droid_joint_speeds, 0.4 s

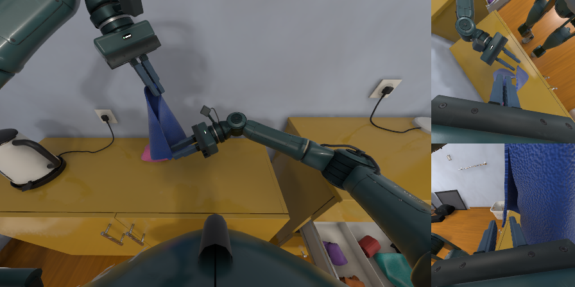R joints 64 20 -74 84 133 -53 -73, 422 122 475, -32 91 -26, 94 34 1, 25. L joints 101 38 -67 85 115 -105 -82, 460 143 654, -9 -37 -93, -66 72 -22, 4. Torso joints 428. Base. Head 0 43. Camera 112 0 799, 73 0 -68, 0 -100 0

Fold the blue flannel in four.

[-0.01, -0.02, -0.01, -0.01, -0.01, 0.02, 0.01, 0.77, 0.00, 0.00, 0.00, 0.00, 0.00, 0.00, 0.00, 1.00, 0.000, 0.000, 0.000, 0.000, 0.00, 0.00]
